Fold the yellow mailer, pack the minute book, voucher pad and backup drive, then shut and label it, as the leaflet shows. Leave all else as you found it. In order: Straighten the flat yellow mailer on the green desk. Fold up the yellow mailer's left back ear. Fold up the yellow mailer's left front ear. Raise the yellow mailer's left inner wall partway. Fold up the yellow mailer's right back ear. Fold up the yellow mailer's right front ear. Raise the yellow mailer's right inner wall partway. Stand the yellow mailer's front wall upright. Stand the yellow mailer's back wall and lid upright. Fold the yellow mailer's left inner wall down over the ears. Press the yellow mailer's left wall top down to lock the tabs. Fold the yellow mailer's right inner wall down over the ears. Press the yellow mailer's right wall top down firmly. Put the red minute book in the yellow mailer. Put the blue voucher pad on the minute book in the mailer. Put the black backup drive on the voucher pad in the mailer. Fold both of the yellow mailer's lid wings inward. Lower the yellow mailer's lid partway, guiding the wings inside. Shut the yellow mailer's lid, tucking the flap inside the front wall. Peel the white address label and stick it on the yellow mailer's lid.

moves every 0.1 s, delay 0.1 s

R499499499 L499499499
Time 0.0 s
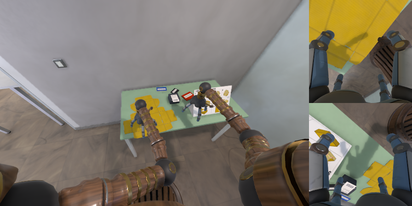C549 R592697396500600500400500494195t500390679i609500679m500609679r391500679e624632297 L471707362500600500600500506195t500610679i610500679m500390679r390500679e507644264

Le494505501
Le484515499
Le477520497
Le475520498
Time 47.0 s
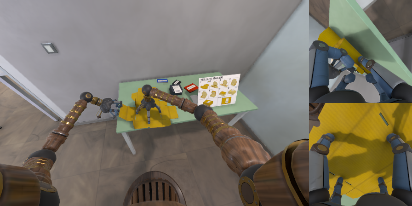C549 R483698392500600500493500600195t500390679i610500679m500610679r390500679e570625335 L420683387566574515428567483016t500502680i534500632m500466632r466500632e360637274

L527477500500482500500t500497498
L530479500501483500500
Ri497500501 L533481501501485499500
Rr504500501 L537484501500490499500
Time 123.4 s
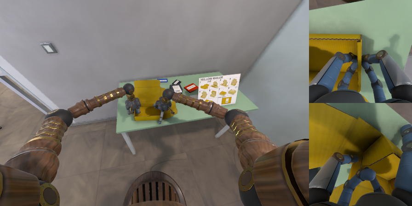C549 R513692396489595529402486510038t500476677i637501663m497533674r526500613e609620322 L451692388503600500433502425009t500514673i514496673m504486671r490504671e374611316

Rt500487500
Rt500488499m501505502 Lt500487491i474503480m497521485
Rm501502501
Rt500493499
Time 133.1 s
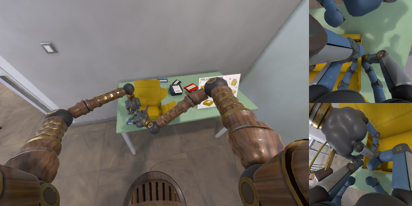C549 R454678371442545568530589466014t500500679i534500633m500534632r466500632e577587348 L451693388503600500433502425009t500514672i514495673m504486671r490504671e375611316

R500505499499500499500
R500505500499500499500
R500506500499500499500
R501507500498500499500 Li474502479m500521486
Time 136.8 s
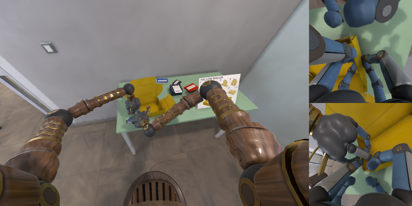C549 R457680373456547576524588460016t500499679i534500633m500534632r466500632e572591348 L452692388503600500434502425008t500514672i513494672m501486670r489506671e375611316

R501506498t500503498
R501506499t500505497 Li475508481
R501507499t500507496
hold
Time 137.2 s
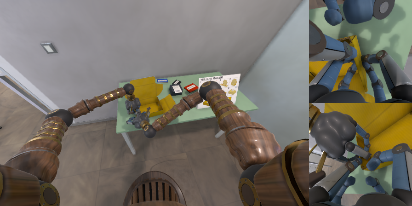C549 R458681372455546577523589460020t500494681i534500633m500534632r466500632e571592348 L451693388502600501434502425008t500514672i513494672m501486670r489506671e375611316

hold
hold
R501507500t500510495
R501508499t500511494
R501510499t500512494
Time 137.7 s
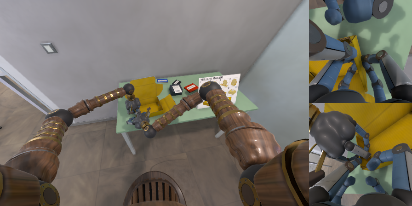C549 R458681372455546577523589461021t500493682i534500633m500534632r466500632e571593348 L451693388502600501434502425008t500514672i513494672m501486670r489506671e375611316

R501512499t500514493
R502513499t500515492 Li475509481m501521485
R502513500t500518491
Rt500519490
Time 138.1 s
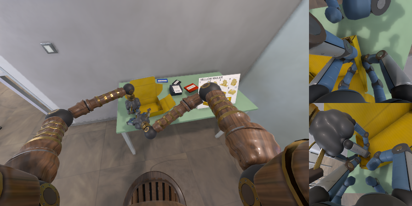C549 R458682372455545577523589461025t500489684i534500633m500534632r466500632e571594348 L451693389502600501434502425008t500514672i513494672m501486670r489506671e375611317

Rt500520489
Rt500524487
Rt500523487 Lm502521485
Rt500525486 Lt500491500i497503496m499507499r497494504
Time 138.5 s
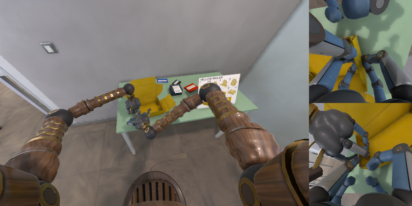C549 R458682372455544577522590462026t500488684i534500633m500534632r466500632e572595348 L451693389502600501434502425008t500514672i513494672m501486670r489506671e375611317

Rt500526485 Lt500488498i507501500m498509497r487494506
Rt500527484 Lt500487497i507503500r487492506
Rt500528483 Lt500487497i507504500r487489505
Rt500529482 Lt500487496i507505499m498510495r486490504
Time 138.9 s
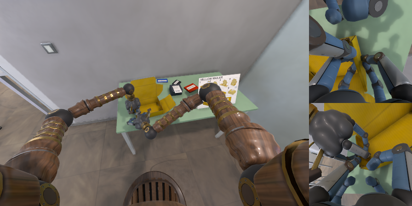C549 R458682372455544578522590462024t500490683i534500633m500534632r466500632e572595348 L451692389502600500434502425007t500511676i519494672m502485673r480501676e375611317

Rt500530481 Lt500487496i507505499m498511495r487493503
Rt500531480 Lt500483492i507505499m498511495r488499502
Rt500532479
Rt500532478 Li509497501r506508499
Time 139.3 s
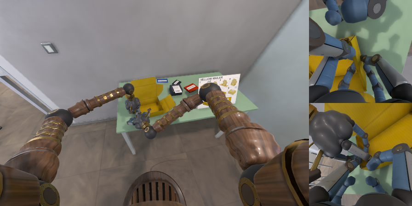C549 R458682373455544578522590462022t500493682i534500633m500534632r466500632e572595348 L451692389503600500434502425006t500509679i527497671m503484675r465492680e375611317

Rt500533477 Li509494501m498512495
Rt500534476 Li510493501
Rt500534476 Li502499500r503501499
R501513496t500534475 Lt500486492i498502501m497512495
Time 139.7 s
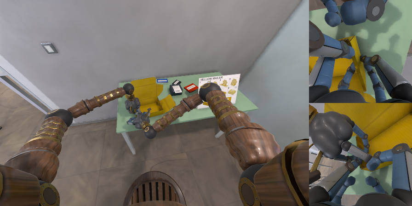C549 R458682373455544578522590462019t500495681i534500633m500534632r466500632e572594348 L451692389503600500433502425006t500508679i537492672m503483676r469500679e375611317

Li496503500
hold
hold
R501512496497500498500
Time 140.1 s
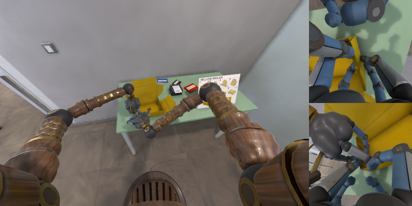C549 R458681373455544578522590462018t500496681i534500633m500534632r466500632e572594348 L451692389503600500433502425006t500508679i535494673m504483677r470500679e374611317

R501509497
R500505498
R500501499497500499500t500531476
R501497498
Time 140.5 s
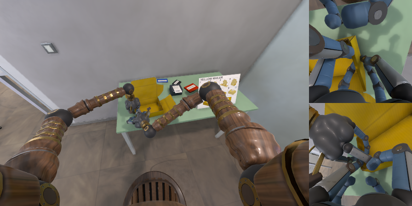C549 R458680374456545578522589461012t500503677i534500633m500534632r466500632e572593348 L451692388503600500433502425005t500508679i535494672m504483676r470500679e375611317

R503495496498501499500
R506493492t500520482
R512490488t500513487
R522486486t500505495
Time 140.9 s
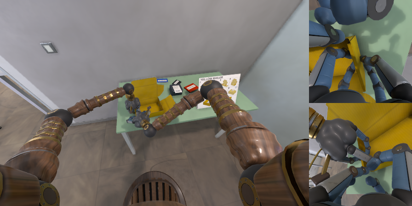C549 R460677372457547577523588459000t500528657i534500633m500534632r466500632e573591348 L451692388503600500433502425005t500507679i535494672m504483677r470500679e375611316

R530482484t500484514
R534479484t500479519
R534479485t500480516 L501503499
R527483489t500484511
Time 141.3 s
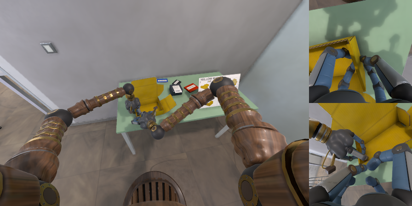C549 R472669365457547577523588459001t500513670i534500633m500534632r466500632e583585347 L451692388503600500433502425005t500507678i535494672m504482677r470500679e374611316

R518489493t500489506e514487498
R508495497
R502498499
hold
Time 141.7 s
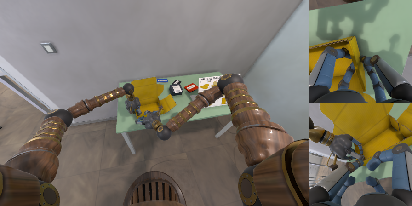C549 R479664363457547577523588459014t500500678i534500633m500534632r466500632e590580346 L451692388503600500433502425005t500507678i535494672m504482677r470500679e374611316

R500500499
Lt500501501i509506507m496497502r503500500
R502499500498503501500 Li503506507r509500500
R505498500497506503500 Li497504504r510500500
R508497501495510505500 Li490501501r506500500
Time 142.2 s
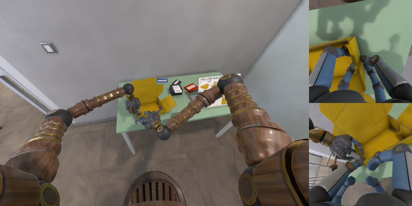C549 R479664363458548577522588458015t500500678i534500633m500534632r466500632e590580346 L451692388503600500433502425009t500508679i541499678m503480679r473500679e374611316

R510496501493513506500 Li488500500m498500500r504500500
R511496501492515507500 Lt500497498i499500499m498502499r502500499
R511496501492516507500 Lt500493496i497501497m499508496r507500496
R511496502493516507500 Lt500491495i494502495m499511494r510500494
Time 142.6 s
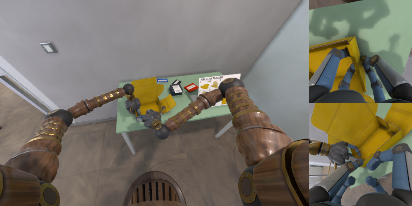C549 R483663363468552579505584447015t500500678i534500633m500534632r466500632e594586344 L451693388503600500434502425010t500509680i533499680m501479679r480500679e374611315

R511495502493516507500 Lt500494497i496502498m499508496r505500497
R511496502492515507500 Lt500496498i499502499m498505498r501500500
R511496502492515507500 Li501502500m498504498r499500500
R511495502492516507500 Lt500497499m498503499r498500501
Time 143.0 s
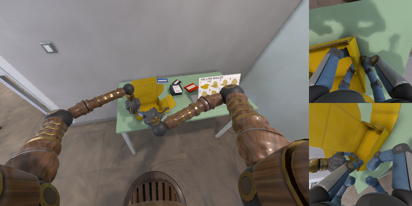C549 R488662364481559578482577438015t500500678i534500633m500534632r466500632e597593340 L451693388503600500434502425008t500508679i533499678m502480678r485500676e375611315

R510495502492516507500 Li501502501
R511496502493515506500 Lt500497499m498502499r498500501
R511496502493515506500 Li501502500
R511496502492516507500 Lt500498499m498502499
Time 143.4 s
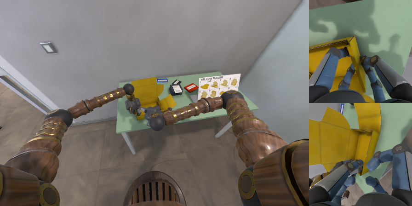C549 R493660366492567574460566436015t500500678i534500633m500534632r466500632e599601337 L451693388503600500434502425009t500508680i534499679m502479679r483500677e374611315

R511496502492516507500 Lr499500501
R511495502493515507500
R511495503493515507500
R512495503492515507500
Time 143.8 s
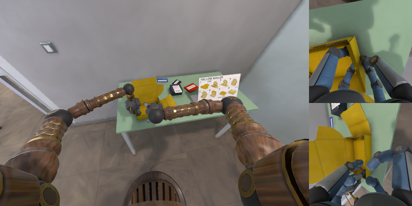C549 R498658367501575566439553441015t500500678i534500633m500534632r466500632e601608333 L451693388503600500434502425010t500508680i535499678m501479679r481500678e374611315

R512495503492515507500
R511496503492515507500e501504496
R511496503492516506500e503487505
R512495503492516506500e506478508
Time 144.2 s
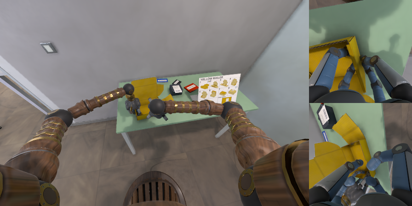C549 R504657368506583555421538451015t500500678i534500633m500534632r466500632e602613330 L451693388503600500434502425010t500508680i535499678m501479679r481500678e374611315

R511495502492515507500e509476507
R512495502492515507500e511473506
R512495503492515507500e512470506
R512495503492515507500e512471504
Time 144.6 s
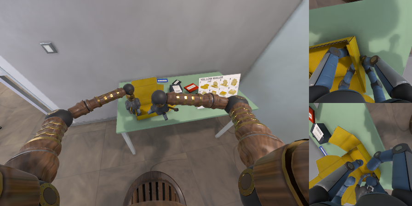C549 R509656369509590543408524468015t500500678i534500633m500534632r466500632e606603333 L451693388503600500434502425010t500508680i535499678m501479679r481500678e374611315

R512495503492515507500e512484499
R512495503492515507500e511500494
R513496503491515507500
R512496503492515507500e511504492
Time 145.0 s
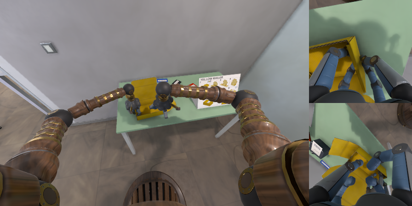C549 R514654370508595530401512488015t500500678i534500633m500534632r466500632e611595333 L451693388503600500434502425010t500508680i535499678m501479679r481500678e374611315

R512496503492515507500e512491495
R512495502492515507500e513493494
R512495502492516507500
R512496503492516507500
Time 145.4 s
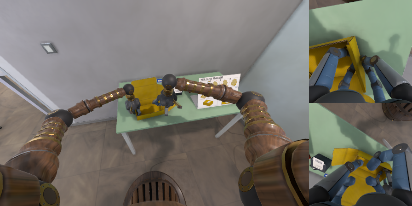C549 R519653371503599517401501511015t500500678i534500633m500534632r466500632e616595329 L451693388503600500434502425010t500508680i535499678m501479679r481500678e374612315

R512496503492515507500
R513496503492515507500
R513496502492515507500
R512496502492515507500
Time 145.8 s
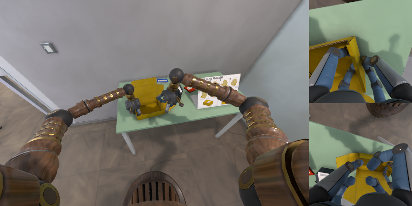C549 R524651372494600505406493535015t500500678i534500633m500534632r466500632e620600324 L451693388503600500434502425010t500508680i535499678m501479679r481500678e374611315

R511496502493514507500e507507491
R509497501495510505500e505505493
R506497501497507503500e502504496
hold
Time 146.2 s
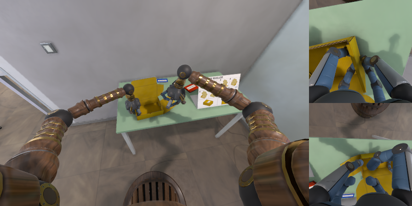C549 R528650373485599496416489553015t500500678i534500633m500534632r466500632e624604320 L451693388503600500434502425010t500508680i535499678m501479679r481500678e374611315

R500500499499501500500
hold
hold
Rt500499501i500500501m500500501r500500501
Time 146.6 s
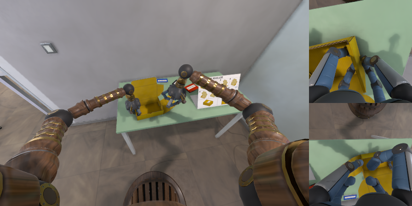C549 R529649373483598495418489556015t500500678i534500633m500534632r466500632e624604319 L451693388503600500434502425010t500508680i535499678m501479679r481500678e374611315

Rt500481508i505500515m500506515r494500515
Rt500447513i527500539m500527539r473500539
Rt500420507i558500544m500558544r442500544
Rt500414492i562500528m500562528r438500528
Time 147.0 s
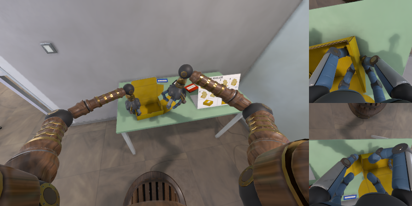C549 R529650373483598495418489556067t500463690i550500662m500550662r450500662e624604319 L451693388503600500434502425010t500508680i535499678m501479679r481500678e374611315

Rm500543508
Rr482500500
Rt500492496i511500498m500511498r489500498
Rt500496499m500507499r493500499
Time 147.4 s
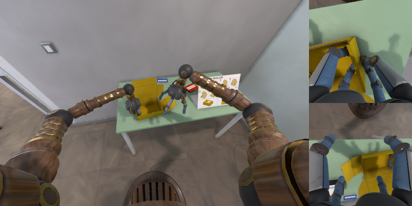C549 R529650373483598495418489556192t500392680i603500680m500604680r396500680e624604319 L451693388503600500434502425010t500508680i535499678m501479679r481500678e374611315

Ri505500499
Rt500499500
Rt500508500i496500500m500496500r504500500
R503501500500501502500t500514500i490500500m500490500r510500500 L499499499500502500500
R507503501500503504500i488500500m500488500r512500500 L498499499500505500500
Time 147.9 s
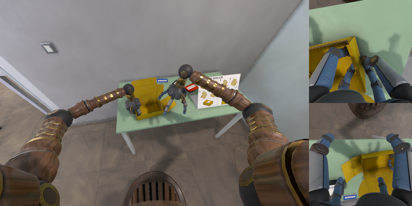C549 R529650373483598495418489556195t500391679i608500679m500609679r392500679e624604319 L451693388503600500434502425010t500508680i535499678m501479679r481500678e374611315

R512505502500505507500t500508500i488500500m500489500r511500500 L497500500500508500500
R515506503500507509500t500505500i488500500m500489500r512500500 L496499500500510500500
R517507503500507510500t500505500i488500500m500489500r512500500 L496499500500511500500
R516507503500507509500t500505500i488500500m500489500r512500500 L496500499500511500500
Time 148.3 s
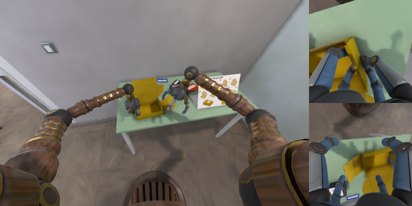C549 R533652375474596496424482562169t500405679i593500679m500594679r407500679e628610311 L450693388503600500426502433009t500508680i536498678m501479679r481500678e374610315

R512506503500505507500t500507500i488500500m500489500r512500500 L497500499500508500500m500501500r499499500
R507503502500503505500t500508500i488500500m500489500r512500500 L498500499500505500500
R503501500t500508500i488500500m500489500r512500500 L498500499500503500500
Rt500509500i488500500m500489500r512500500
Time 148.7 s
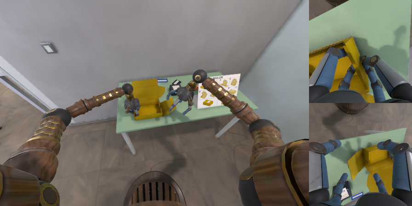C549 R538654377463593498431473568147t500413679i578500679m500580679r422500679e632617303 L449693388503600499418502442009t500508680i536497678m500479679r480500678e373610316

Rt500509500i488500500m500488500r512500500
Rt500510500i488500500m500488500r512500500
Rt500509500i488500500m500488500r512500500
Rt500510500i488500500m500488500r512500500
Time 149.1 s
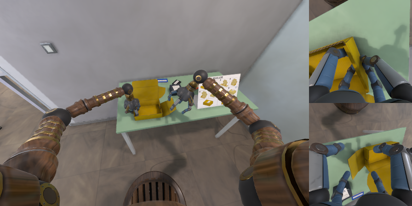C549 R539655376462593499431473568121t500425679i563500679m500566679r436500679e632618302 L449693388503600499418502443009t500508680i536497678m501479679r480500678e373609316

Rt500511500i488500500m500488500r512500500
Rt500512500i488500500m500487500r512500500
R499499498t500513500i488500500m500487500r512500500
Rt500513500i488500500m500487500r513500500
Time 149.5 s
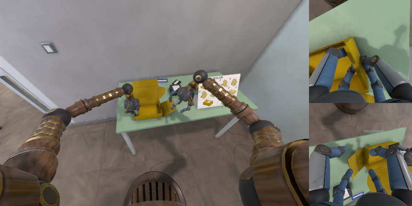C549 R539655376463593499431473568093t500439679i549500679m500551679r451500679e632618302 L449693388503600499418502443009t500508680i536497678m501479679r480500678e373609316

Rt500513500i487500500m500487500r513500500
Rt500514500i494500500m500488500r506500500
Rt500514499i494500499m500494499r506500499
Ri498500499r502500499
